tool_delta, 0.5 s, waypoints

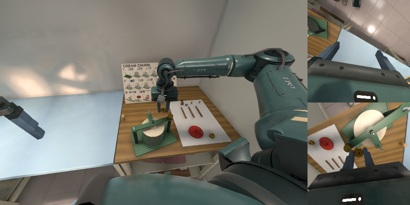R 46 358 358, 1 100 0, -100 1 0, 27. L -323 209 108, 0 100 0, -91 0 -42, 110. Base. Camera 1410, 0 66 75, 100 0 0

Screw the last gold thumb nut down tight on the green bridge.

R547630487500501436473 L500500500 B500500500
